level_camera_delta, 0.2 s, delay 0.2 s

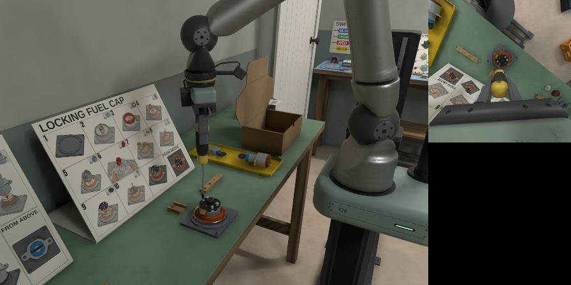R -26 300 716, 2 100 1, 20 0 -98, 31. Base. Camera 1327, 0 40 91, 100 -1 0

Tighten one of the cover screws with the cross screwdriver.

R501499499500396500469 B500500500
